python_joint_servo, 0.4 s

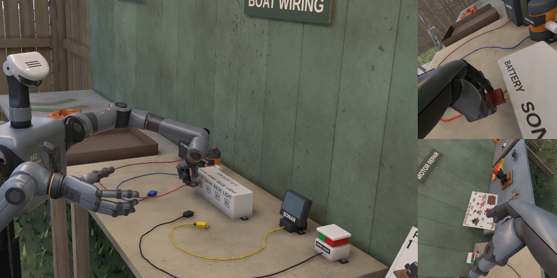R joints -4 46 36 133 -110 60 -77, 492 -256 383, 60 80 -1, 75 -57 -33, 96, tips 17 -13 122, 29 106 123, 6 107 125, -18 107 121. L joints 30 90 -43 76 -117 100 -38, 419 625 62, 9 17 -98, 80 -60 -3, 17, tips 16 -30 124, 25 -66 125, 6 -60 125, -14 -43 56. Torso joints 779. Base. Camera 991 -1384 858, -23 93 -28, 97 25 3
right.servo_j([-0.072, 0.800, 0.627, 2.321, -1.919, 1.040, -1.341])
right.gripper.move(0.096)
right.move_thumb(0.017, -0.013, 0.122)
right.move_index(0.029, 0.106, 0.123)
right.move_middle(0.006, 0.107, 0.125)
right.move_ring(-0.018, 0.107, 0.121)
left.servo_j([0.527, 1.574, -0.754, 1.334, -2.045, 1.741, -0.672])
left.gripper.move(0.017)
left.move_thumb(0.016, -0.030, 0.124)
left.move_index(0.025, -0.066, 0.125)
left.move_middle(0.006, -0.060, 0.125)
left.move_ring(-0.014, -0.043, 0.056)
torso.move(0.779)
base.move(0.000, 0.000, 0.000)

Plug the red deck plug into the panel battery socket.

right.servo_j([-0.067, 0.803, 0.619, 2.318, -1.925, 1.040, -1.337])
left.servo_j([0.570, 1.527, -0.762, 1.267, -2.084, 1.752, -0.707])
left.gripper.move(0.001)
left.move_thumb(0.021, -0.065, 0.109)
left.move_index(0.023, -0.044, 0.118)
left.move_middle(0.006, -0.043, 0.117)
left.move_ring(-0.013, -0.043, 0.056)
